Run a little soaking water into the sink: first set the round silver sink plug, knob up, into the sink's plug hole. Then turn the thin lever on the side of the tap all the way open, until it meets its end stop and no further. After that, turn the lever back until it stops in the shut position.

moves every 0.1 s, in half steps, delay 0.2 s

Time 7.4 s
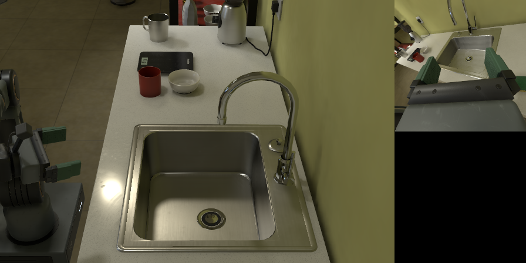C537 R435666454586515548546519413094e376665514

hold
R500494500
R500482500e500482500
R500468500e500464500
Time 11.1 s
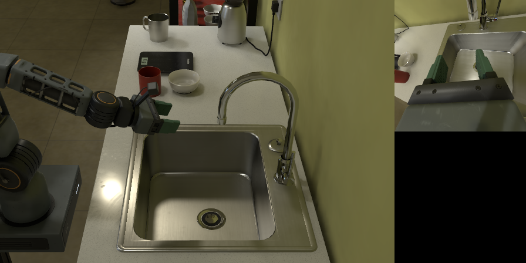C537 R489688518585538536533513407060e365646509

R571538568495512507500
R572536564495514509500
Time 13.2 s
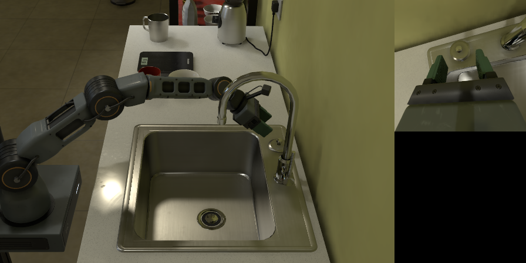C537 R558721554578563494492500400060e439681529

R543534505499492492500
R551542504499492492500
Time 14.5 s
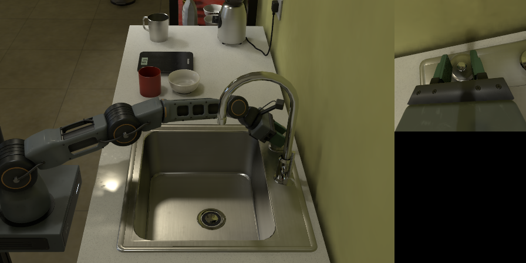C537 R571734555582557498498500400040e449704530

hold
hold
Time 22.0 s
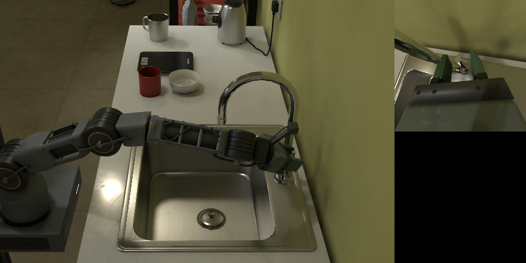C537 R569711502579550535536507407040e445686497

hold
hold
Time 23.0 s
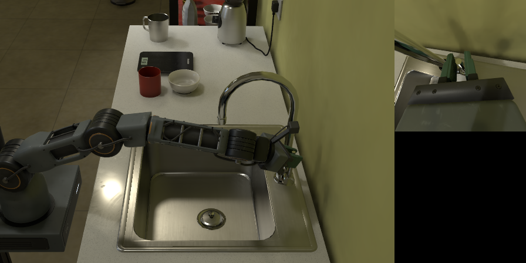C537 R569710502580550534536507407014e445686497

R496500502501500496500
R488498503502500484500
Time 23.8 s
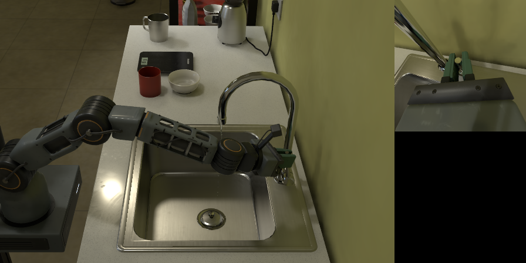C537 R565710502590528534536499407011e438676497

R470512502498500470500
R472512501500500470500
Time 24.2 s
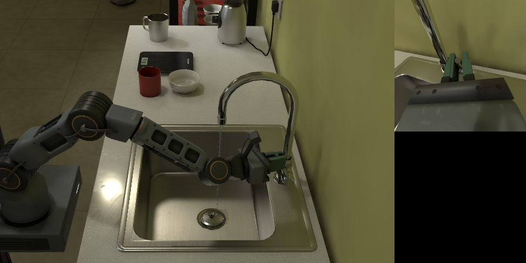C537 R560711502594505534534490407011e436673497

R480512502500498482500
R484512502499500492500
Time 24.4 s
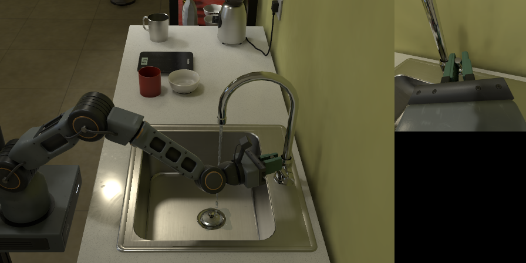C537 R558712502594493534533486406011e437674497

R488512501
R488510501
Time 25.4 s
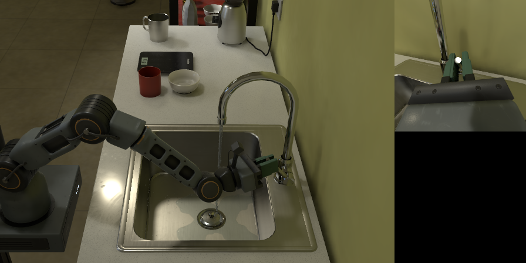C537 R556713502593485534531483406011e438675497

hold
R486514502
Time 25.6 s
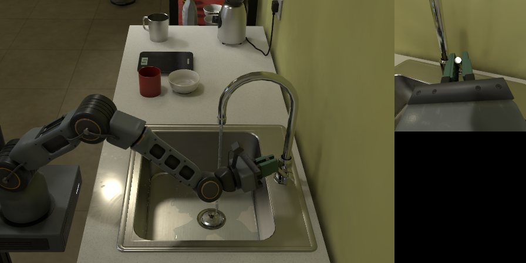C537 R556713502593485534531483406011e438675497

R484516502
R484516502
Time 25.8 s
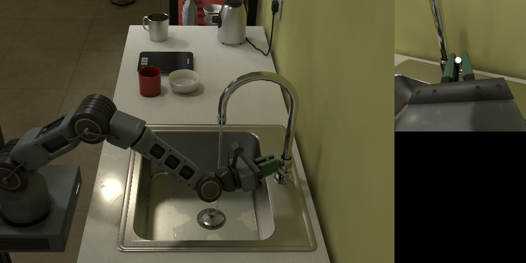C537 R556713502593485534531483406011e438675497

R484516502
hold
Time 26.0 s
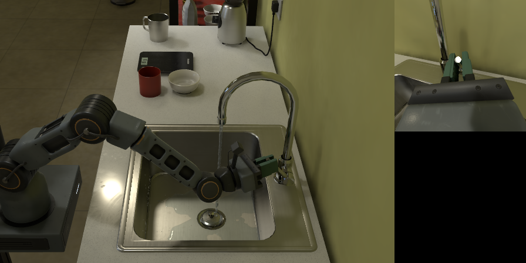C537 R556713502593485533531483406011e438675497

hold
hold
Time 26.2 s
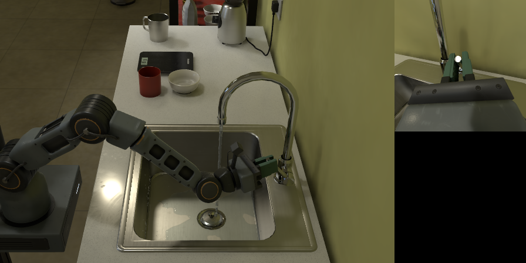C537 R556714502593485533531483406011e438675497

hold
hold
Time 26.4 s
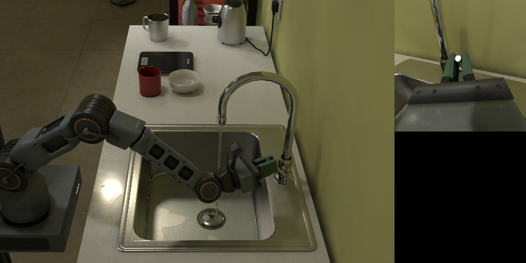C537 R556714501593485533531483406011e438675497

hold
hold
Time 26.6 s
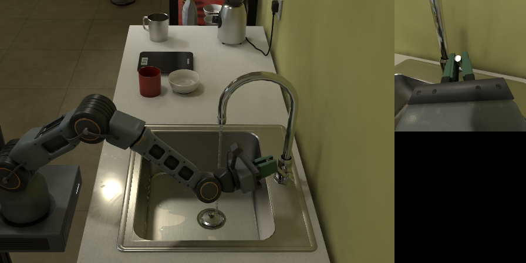C537 R556714501593485533531483406011e438675497

hold
hold
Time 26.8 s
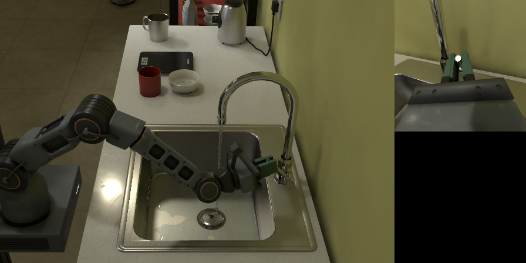C537 R556714501593485533531483406011e438675497

R488512503
R495506505
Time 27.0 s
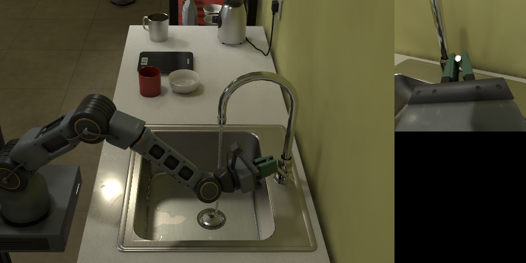C537 R556714501593485533531483406011e438675497

R500500504499498504500
R509494505500498514500
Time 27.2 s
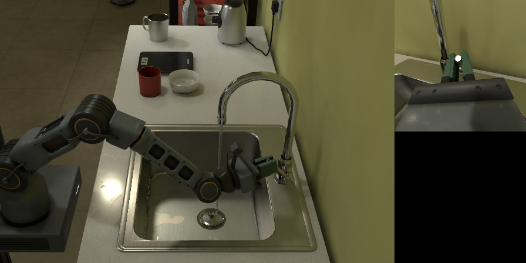C537 R556714501593485533531483406011e438675497

R517490506499498528500
R523488505500498534500
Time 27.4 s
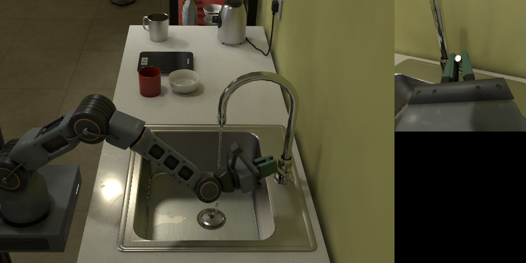C537 R556714501593486534531483407011e438675497

R523490505502498534500
R523492505502498532500
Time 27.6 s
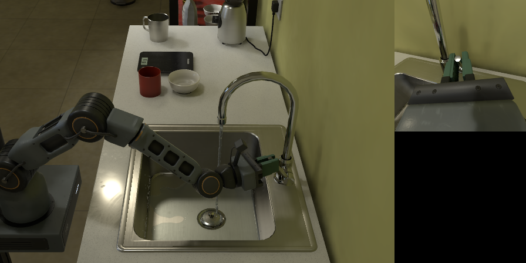C537 R557713501594496534533486407011e437674497

R525494507502498532500
R527494507502498532500
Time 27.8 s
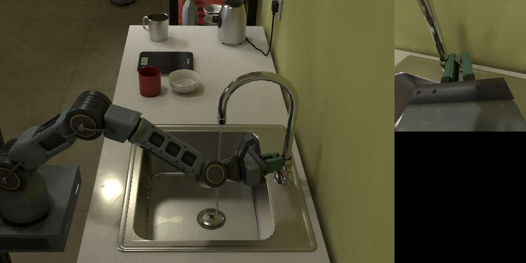C537 R559712501594508534535490407011e436673497

R529496506504498532500
R529496506504500532500
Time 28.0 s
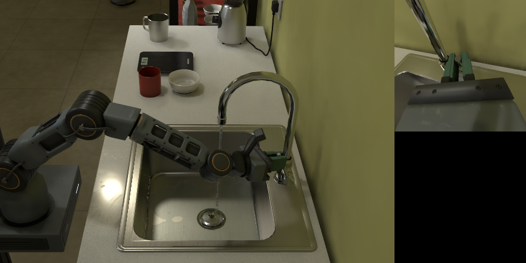C537 R562711501592520534536494407011e436673497

R529498506504500530500
R529500506503498526500
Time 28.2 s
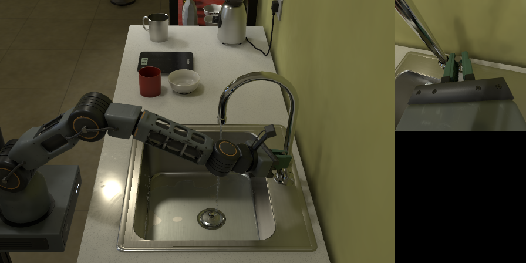C537 R564710501588532534537498407011e438675497

R527500507504500520500
R523500505503502510500
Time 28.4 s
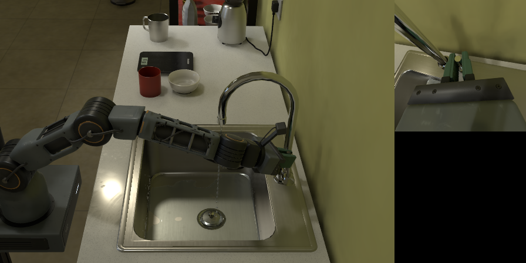C537 R566710501584543533536502407011e441679497

R519500506
hold
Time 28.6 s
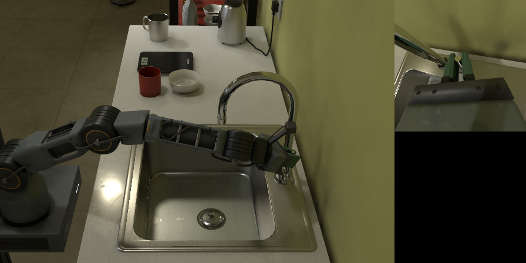C537 R568710502580550534536506407011e445685497

hold
R513502504504500500500
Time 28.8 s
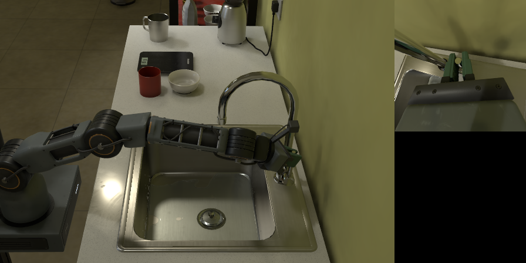C537 R569710502579551534536506407011e446687497

hold
R510502503
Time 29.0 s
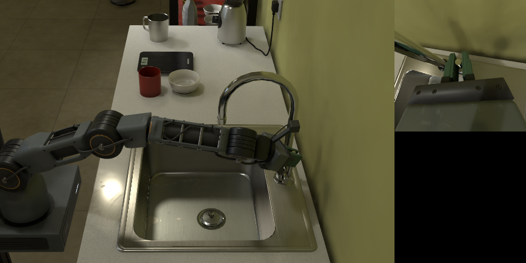C537 R569710502579551533535506407011e446688497

hold
hold
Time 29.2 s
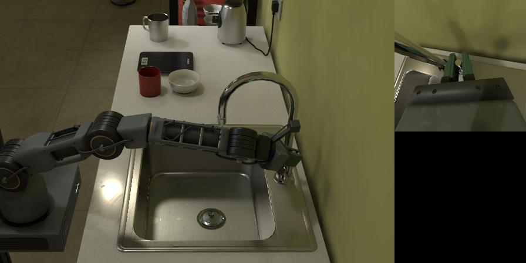C537 R570710502579551533536506407011e446688497

R508504503504500500523
hold
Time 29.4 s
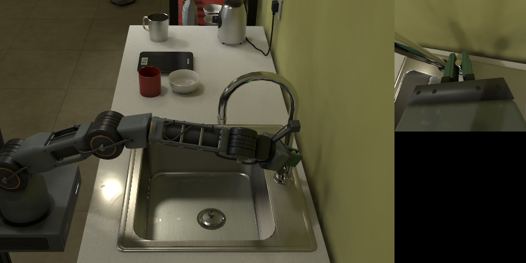C537 R570710502579551534536506407011e446688497

hold
R508504501
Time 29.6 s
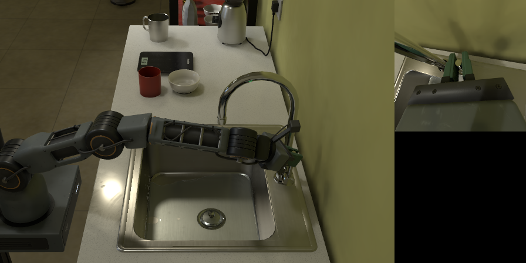C537 R570710502579551534536506407011e446688497

hold
hold
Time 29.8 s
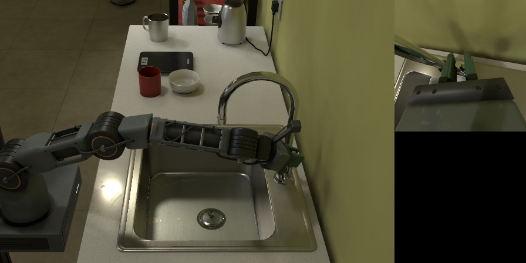C537 R571711502579550534536507407022e447689497

R498500500
R487492496
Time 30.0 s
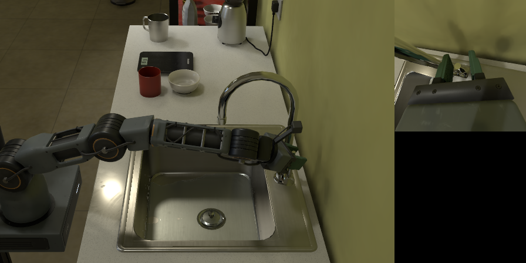C537 R571710502579550534536507407034e447690497

R474482489
R453470476
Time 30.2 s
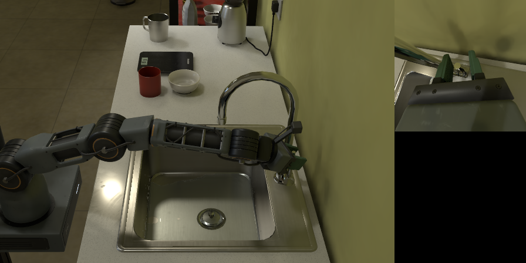C537 R571711502579550534536507407034e447690497

R435464466
R424462455
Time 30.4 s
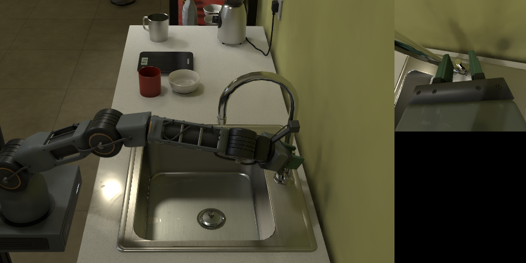C537 R568709501579550534536507407034e444685497

R423468449
R438476455
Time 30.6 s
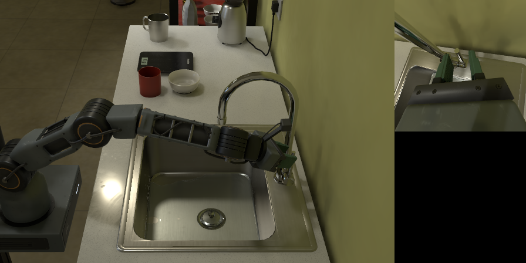C537 R561705497580550534536507407034e438675496

R456484467
R476492483
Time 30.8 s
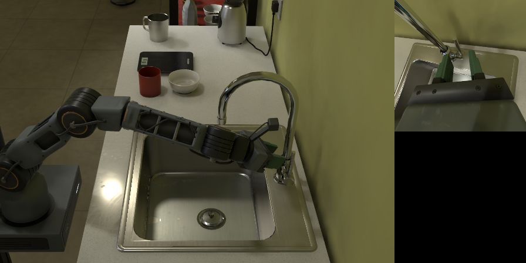C537 R553701492580550534536507407034e431668494

R489496491
hold
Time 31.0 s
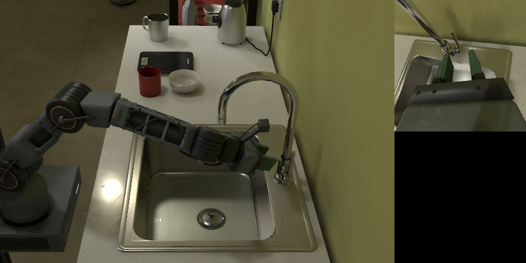C537 R548699488580550534536507407034e426664493

hold
hold
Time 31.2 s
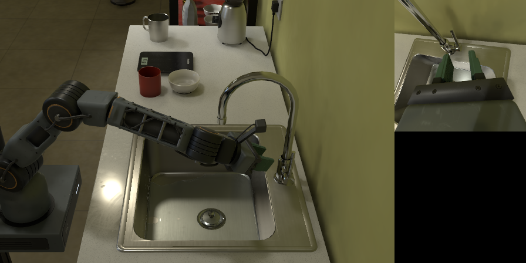C537 R546698487579550535536507407034e425663493

R500500500
hold
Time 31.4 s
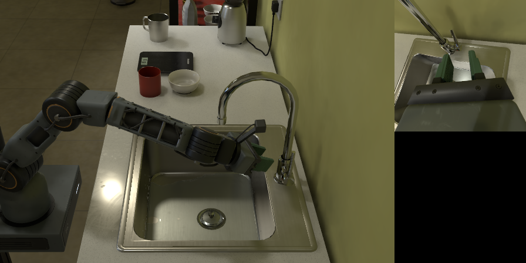C537 R546698487579550535536507407034e425663493

hold
hold
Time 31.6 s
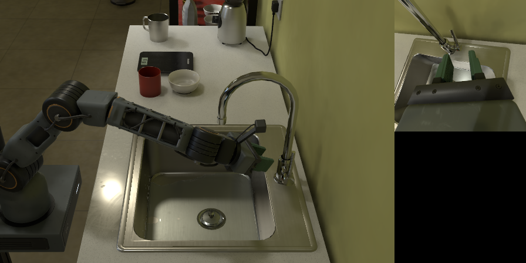C537 R546698487579550535536507407034e425663493

hold
hold
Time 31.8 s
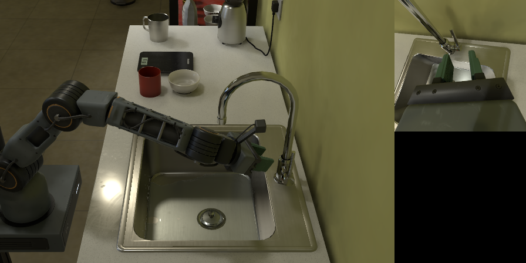C537 R546698487579550535536507407034e425663493

hold
hold
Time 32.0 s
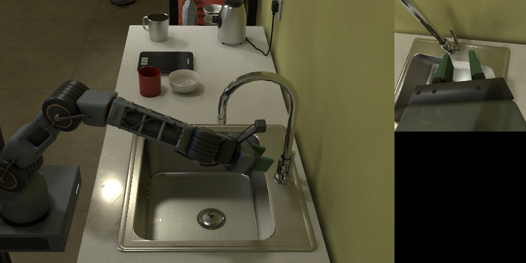C537 R546698487579550535536507407034e425663493

hold
hold
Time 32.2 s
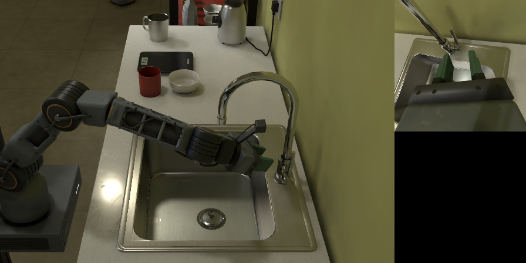C537 R546698487579550535536507407034e425663493

hold
hold
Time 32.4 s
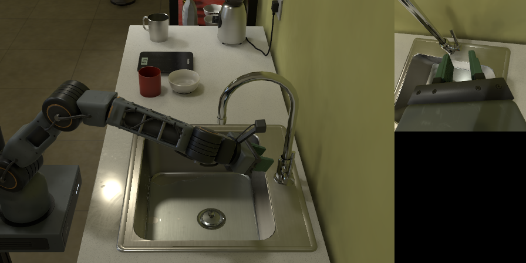C537 R546698487579550535536507407034e425663493

hold
hold
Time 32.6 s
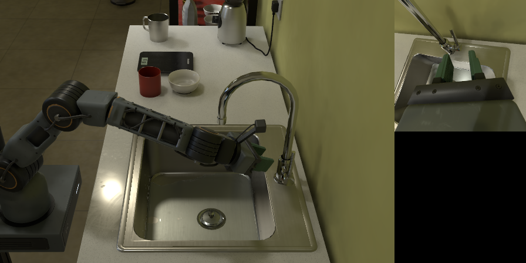C537 R546698487579550535536507407034e425663493

done
